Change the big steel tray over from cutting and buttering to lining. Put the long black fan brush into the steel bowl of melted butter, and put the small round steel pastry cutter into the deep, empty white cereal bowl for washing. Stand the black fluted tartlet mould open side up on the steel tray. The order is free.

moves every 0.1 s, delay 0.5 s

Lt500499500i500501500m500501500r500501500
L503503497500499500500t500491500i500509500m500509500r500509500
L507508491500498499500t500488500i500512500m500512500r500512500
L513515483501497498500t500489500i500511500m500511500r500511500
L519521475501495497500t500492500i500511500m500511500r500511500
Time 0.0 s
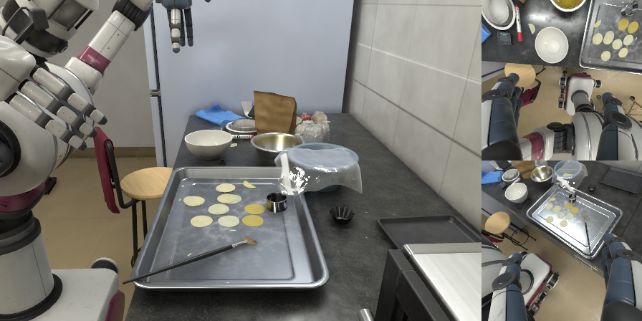C523 R432537391549573547565505424126t500425645i523574647m500574647r477574647e391548306 L458523512500600500503500400126t500576645i523426647m500426647r477426647e414503566

L524526470501494496500t500493500i500511500m500511500r500511500
L527529467501493496500t500494500i500511500m500511500r500511500
L527530465501492495500t500494500i500511500m500511500r500511500
L528531465501492495500t500493499i500511500m500511500r500511500
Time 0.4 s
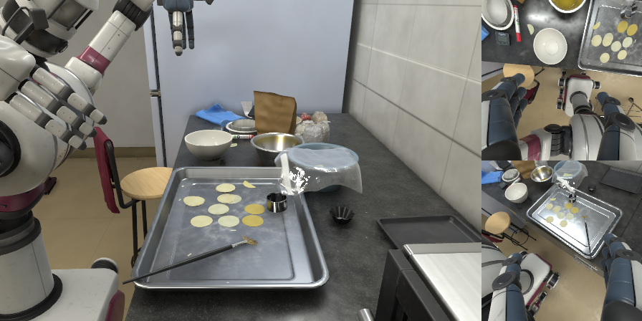C523 R432537391549573547565505424126t500425645i523574647m500574647r477574647e391548306 L461526509501600501506500400109t500565645i523438647m500438647r477438647e416503565

L528531465501493495500t500492499i500504500m500504500r500504500e530509477
L528531465501493495500t500491500i500504500m500504500r500504500e532512475
L528531464500493495500t500490500e527508471
L528531464500492495500t500497500i500503500m500503500r500503500
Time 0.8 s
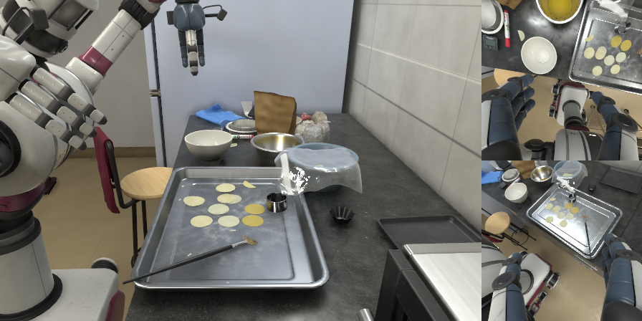C523 R432537391549573547565505424126t500425645i523574647m500574647r477574647e391548306 L472538495506600503516502401089t500558646i523451647m500451647r477451647e424501556

L528531465501492495500t500485499i500510499m500510499r500510499
L528530465501493495500t500497500i500501500m500501500r500501500
L528531465501493495500t500495500i500501500m500501500r500501500
L528531465501493495500t500502500i500496500m500496500r500496500
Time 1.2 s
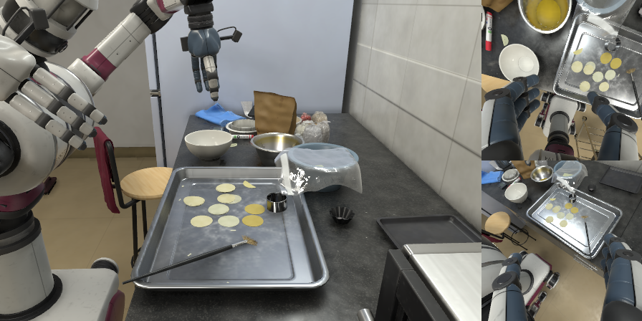C523 R432537391549574547565505424126t500425645i523574647m500574647r477574647e391548306 L483551481512599506526502404073t500549645i523457647m500457647r477457647e436504545

L528531466501493495500
L528530468501493495500
L528530471501494495500
L527528474500495496500
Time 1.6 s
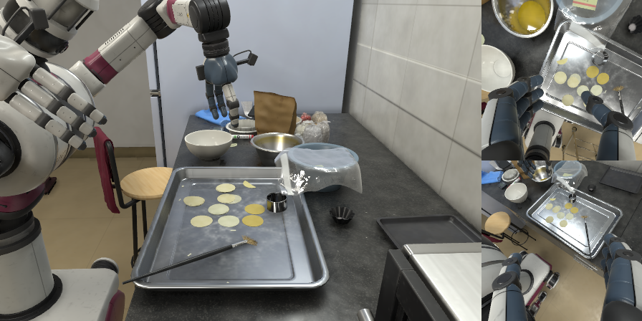C523 R432537391549573547565505424126t500425645i523574647m500574647r477574647e391548306 L495563466517598509537502407062t500541645i523461647m500461647r477461647e445507529

L524525478500495496500
L520522482500496497500
L515517487500498498500
L511511491500499498500
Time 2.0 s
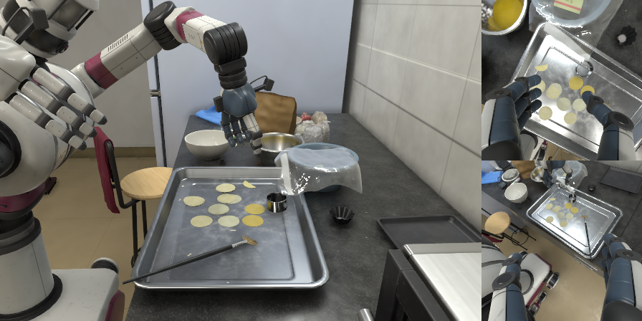C523 R432537391549573547565505424126t500425645i523574647m500574647r477574647e391548306 L506576452522597513545502411066t500542645i523459646m500459646r477459646e452514512

L507506495
L503503498500499499500
L501501499
hold
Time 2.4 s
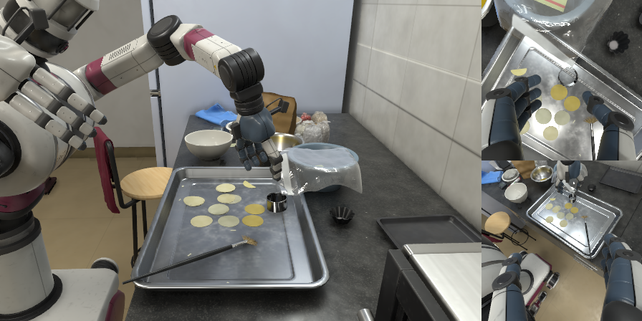C523 R432537390549573547565505424126t500425645i523574647m500574647r477574647e391548306 L515586445524596514550500414066t500543645i523459646m500459646r477459646e455522501

hold
L501501500
L502508502
L503516503
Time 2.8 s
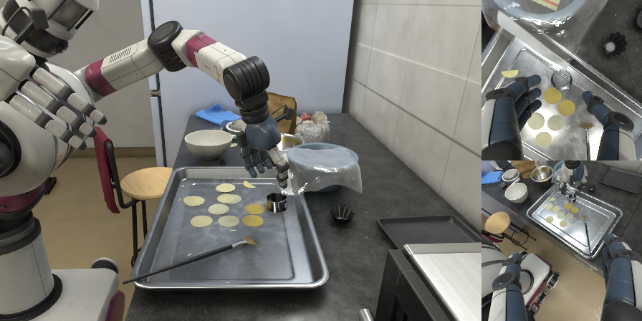C523 R432537391549573547565505424126t500425645i523574647m500574647r477574647e391548306 L517587443525596515551500414066t500543645i523459646m500459646r477459646e456523499

L505523504
L506526504
L505525504
L505522504t500496500i500504500m500504500r500504500
L504516503t500488500i500512500m500512500r500512500
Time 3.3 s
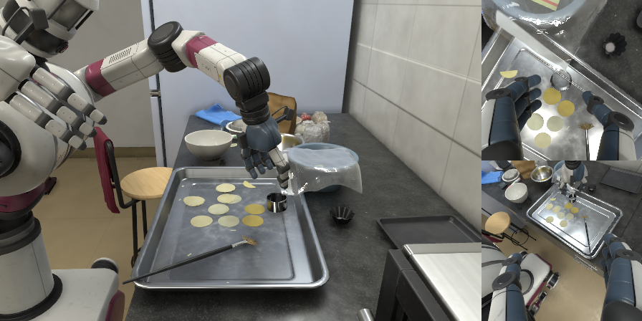C523 R432537391549573547565505424126t500425645i523574647m500574647r477574647e391548306 L517590443525596515551500414066t500543645i523459646m500459646r477459646e456525499

L503512502i500512500m500512500r500512500
L502506501t500488500i500512500m500512500r500512500
Lt500497499i500501500m500501500r500501500
L500501500t500493498i500503499m500504499r500503499
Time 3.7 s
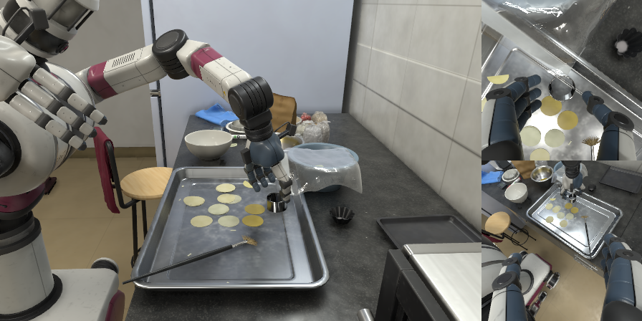C523 R432537391549573547565505424126t500425645i523574647m500574647r477574647e391548306 L519600445525596515551500414066t500543645i523459646m500459646r477459646e459530499

Lt500489497i500504499m500507498r500504499
Lm500508499
hold
Lm500508499
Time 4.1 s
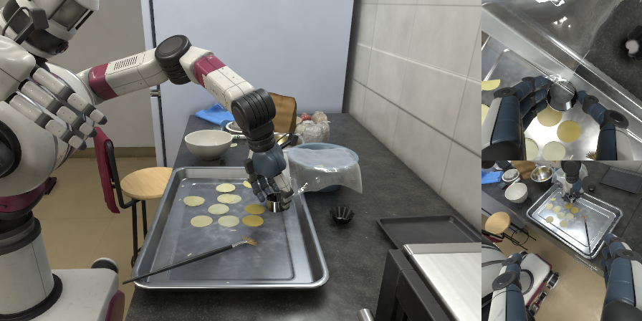C523 R432537391549573547565505424126t500425645i523574647m500574647r477574647e391548306 L520604446525596515551500414045t500532645i523472647m500469647r477472647e459532500

hold
hold
L498494499
L495487497
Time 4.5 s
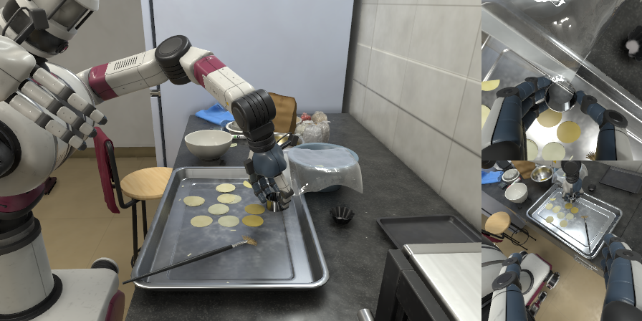C523 R432537391549573547565505424126t500425645i523574647m500574647r477574647e391548306 L520604446525596515551500414044t500530644i523475646m500468647r477474646e459532499

L493479495
L491475494
L491476495
L493479496
L495484497
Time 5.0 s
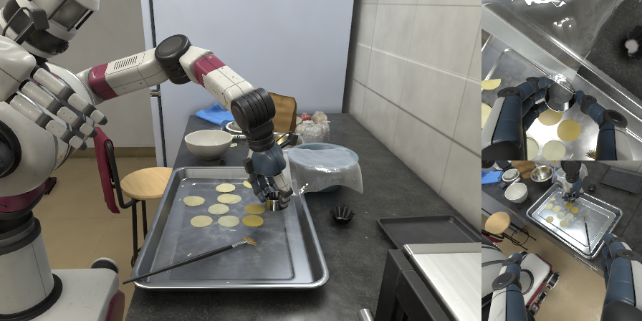C523 R432537391549573547565505424126t500425645i523574647m500574647r477574647e391548306 L520602445525596515551500414044t500529644i523475646m500468647r477474646e459531500

L496489497
L498495498
hold
hold
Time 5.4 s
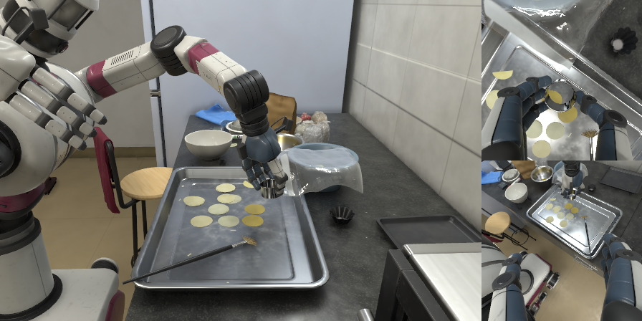C523 R432537391549573547565505424126t500425645i523574647m500574647r477574647e391548306 L516592443525596515551500414044t500529644i523475646m500468647r477474646e457525499

hold
L496496508
L492491517
L487485528
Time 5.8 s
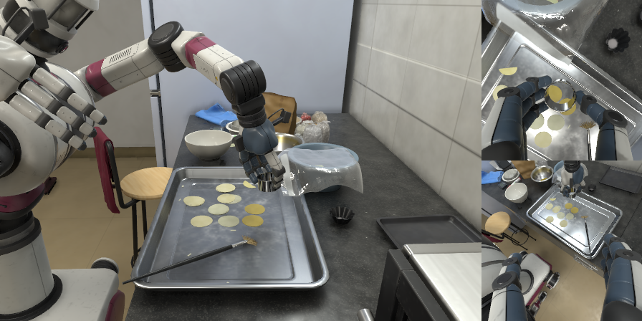C523 R432537391549573547565505424126t500425645i523574647m500574647r477574647e391548306 L515589442525596515551500414044t500529644i523475646m500468647r477474646e456524499

L482484536
L479484544
L477485548
L476487550
L476490550
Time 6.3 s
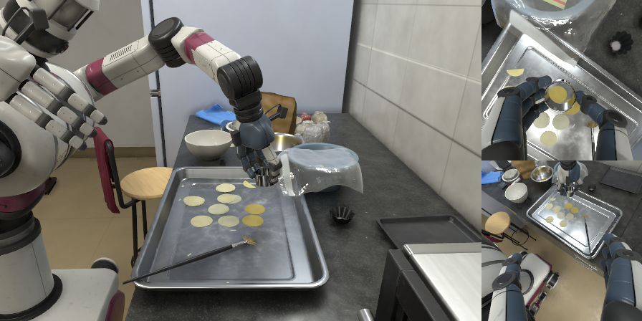C523 R432537391549573547565505424126t500425645i523574647m500574647r477574647e391548306 L512586449526596515551500414044t500529644i523475646m500468647r477474646e455520507

L475493551
L475494551
L475495552501500501500
L476496551
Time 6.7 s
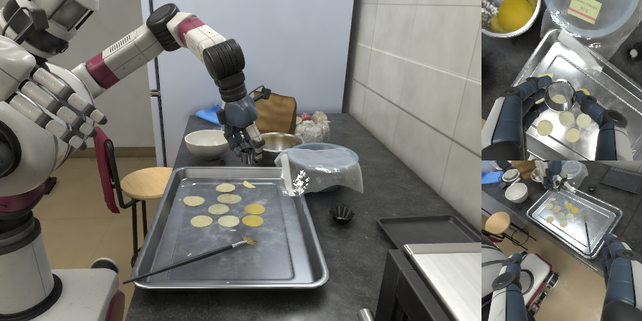C523 R432537391549573547565505424126t500425645i523574647m500574647r477574647e391548306 L503580468526595514551499414044t500529644i523475646m500467647r477474646e449512528

L476497551e472513550
L475497551e474525551
L475498552e472529548
L477500550
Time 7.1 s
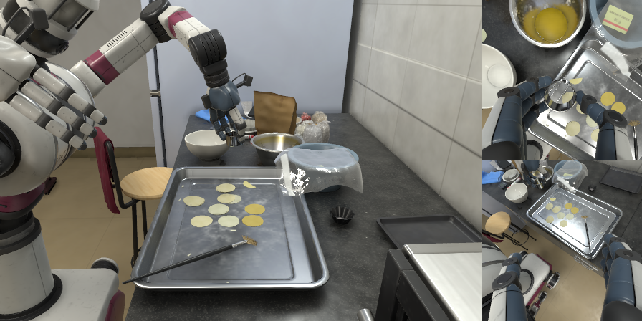C523 R432537391549573547565505424126t500425645i523574647m500574647r477574647e391548306 L493577489526595514551499414044t500529644i523475646m500467647r477474646e438510549

L481509542
L484519533
L490530520
L496536510
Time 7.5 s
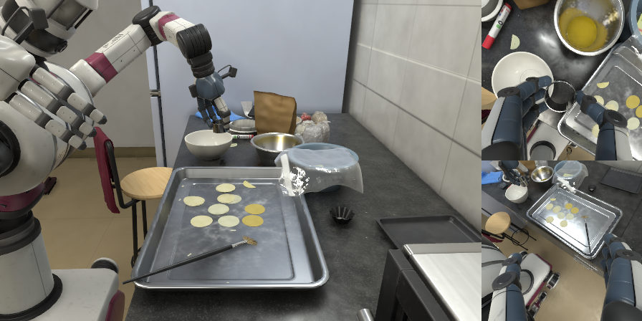C523 R432537391549573547565505424126t500425645i523574647m500574647r477574647e391548306 L483576510526595514551499414044t500529644i523475646m500467647r477474646e427518570

L499536503
L499533501
L500527500
L500521500
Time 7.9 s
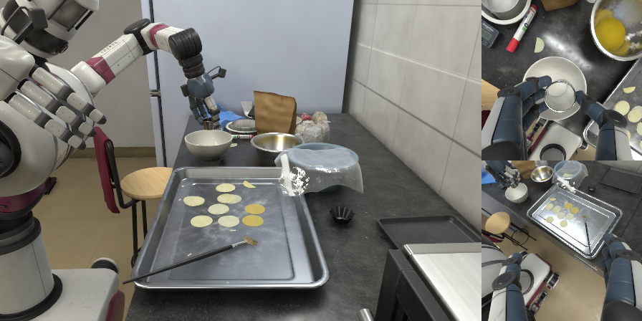C523 R432537391549573547565505424126t500425645i523574647m500574647r477574647e391548306 L477581524526595515551499414044t500529644i523475646m500467647r477474646e418525580

L500516500
L499513500
L500507500
hold
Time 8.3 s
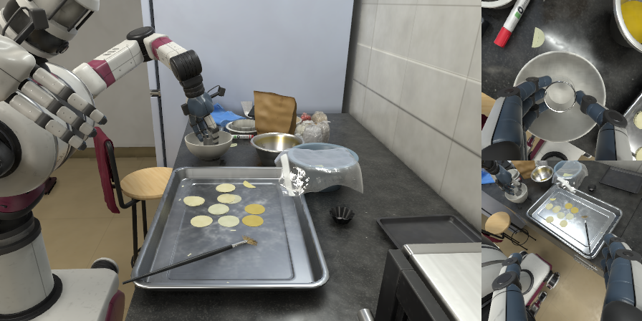C523 R432537391549573547565505424126t500425645i523574647m500574647r477574647e391548306 L476597525525596515551500414044t500529644i523475646m500467647r477474646e418532583

hold
Lt500494499m500507499
Lt500498500m500502500r500501500
Lt500501500i500499500m500499500r500499500
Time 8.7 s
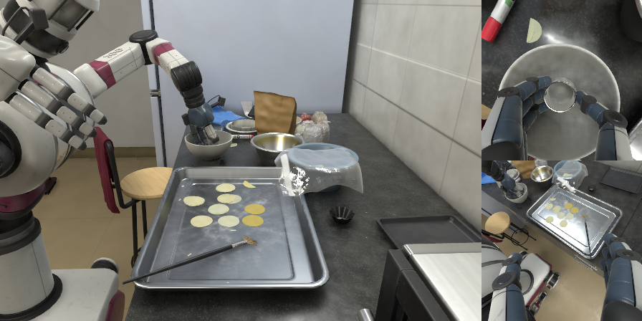C523 R432537391549573547565505424126t500425645i523574647m500574647r477574647e391548306 L476602525525596515551500414044t500529644i523475646m500467647r477474646e419533583

Lt500502500i500497500m500498500r500498500
Lt500503500i500496500m500497500r500496500
Lt500504500i500496500m500496500r500496500
Lt500503500i500495500m500498500r500495500
Li500495500m500501499r500496500
L500499500t500504500i500494500m500501499r500495500
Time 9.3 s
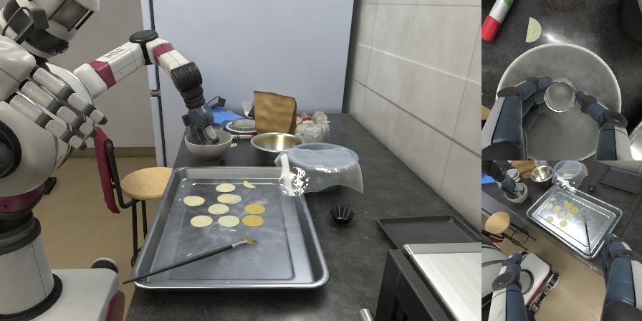C523 R432537391549573547565505424126t500425645i523574647m500574647r477574647e391548306 L476602525525596515551500414047t500531645i523475646m500466647r477474646e419533583

L500495500i500495501
L500488500
L500479500
L500470500
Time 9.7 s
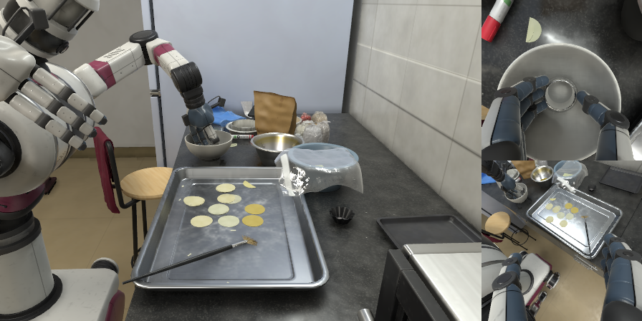C523 R432537391549573547565505424126t500425645i523574647m500574647r477574647e391548306 L476602525525596515551500414053t500534645i523470646m500463647r477469646e419533583

L499461501
L498454504500501500500t500505501i500496500m500496501r500495501e491491501
L494451511500502500500t500513501i500487500m500487501r500487501e487499506
L489452520500502500500t500520500i500480500m500480500r500479500e481503510
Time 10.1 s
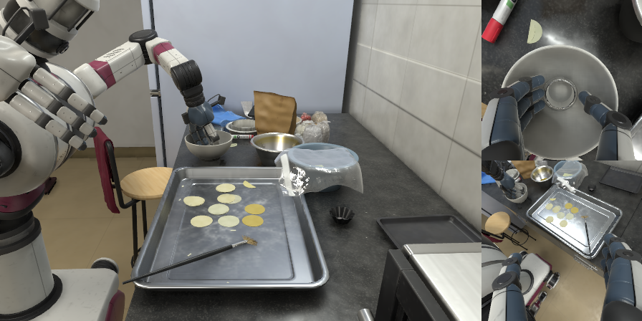C523 R432537391549573547565505424126t500425645i523574647m500574647r477574647e391548306 L476599525525596515551500414055t500537645i523464647m500464646r477465646e418532583

L486456527501503499500t500518500i500482500m500482500r500482500e477504511
L485462529501504499500m500489499e478511513
L486468527501503499500e481511511
L487473524501502500500e484507508
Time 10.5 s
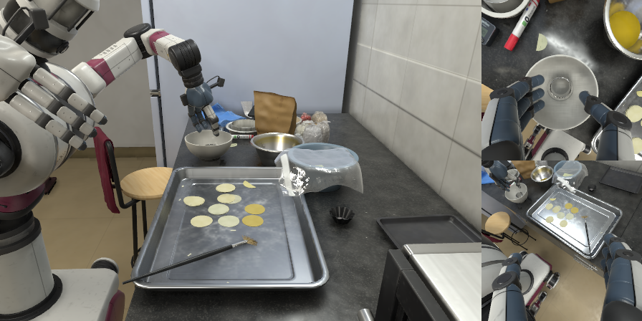C523 R432537390549573547565505424126t500425645i523574647m500574647r477574647e391548306 L475581526526595515550500414059t500539645i523462647m500462647r477462647e414528584

L490477520501502500500
L492481516501502500500
L493487512
L495491508
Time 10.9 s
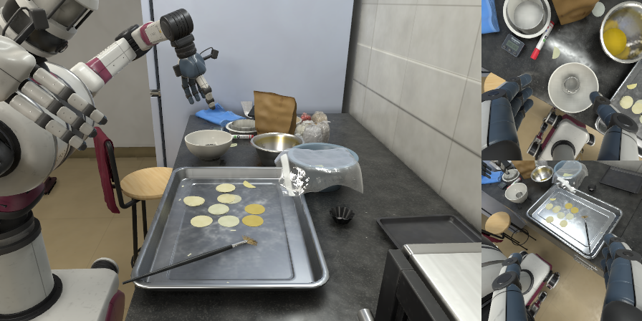C523 R432537390549573547565505424126t500425645i523574647m500574647r477574647e390548306 L469564537528595514546499411097t500558645i523443647m500443647r477443647e404532589

L498495504500500500500
hold
hold
hold
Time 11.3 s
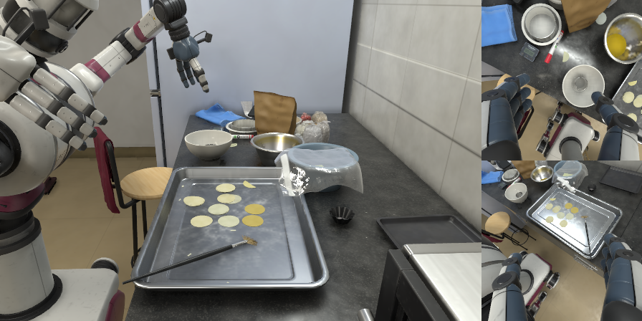C523 R432537391549573547565505424126t500425645i523574647m500574647r477574647e391548306 L465555545529595514543500410099t500559645i523442647m500442647r477442647e400533591

Ri500502499r500502499
Ri500510496r500510496
Ri500517491r500517491
Ri500515492r500515492
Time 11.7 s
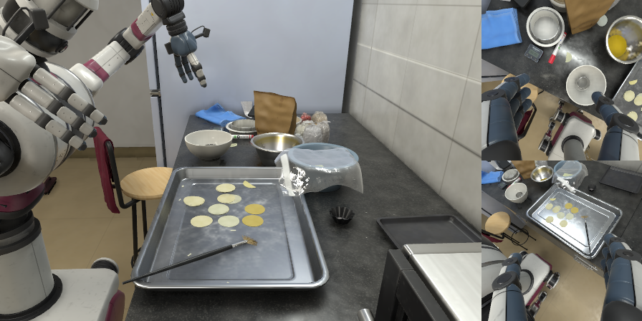C523 R432537391549573547565505424126t500425645i523574647m500574647r477574647e391548306 L464553547529595514543500410099t500559645i523442647m500442646r477442647e399533591

Ri500516490r500516490
Ri500515489r500515489
hold
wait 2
R506506500498500500500t500509500m500492500
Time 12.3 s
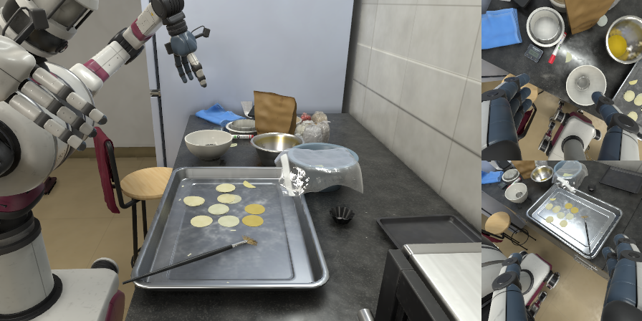C523 R432537391549573547565505424126t500425645i523590639m500574647r477590639e391548306 L464553547529595514543500410099t500559645i523442647m500442646r477442647e399533591

R512513499497500501500t500512500m500488500
R517520499496501502500t500511500m500489500
R520523498495501501500t500509499m500490499
R521524498494501501500t500507499m500489499 L500500500
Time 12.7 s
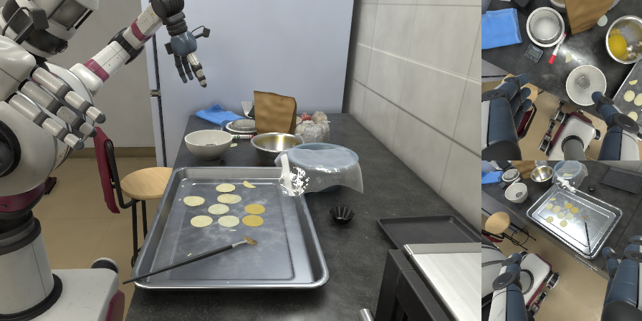C523 R432537391549573547565505424126t500424645i523601631m500574647r477601631e391548306 L464553547529595514543500410099t500559645i523442647m500442646r477442647e399533591

R521524498494501501500t500506500m500489500
R522524498494501501500t500506500m500488500
R522525498494501502500t500507500m500488495
R521525498494501502500t500508500m500488491
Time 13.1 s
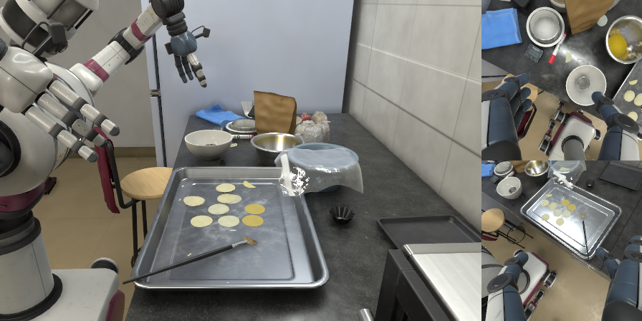C523 R439545390548577542565502424105t500437645i523601631m500560647r477601631e392549306 L464553547529595514543500410099t500559645i523442647m500442646r477442647e399533591

R521524499494501501500t500509500m500487485
R521524498494501501500t500509498m500489488
R522525498493501501500t500509495m500490493
R521525498494501501500t500510491m500490498
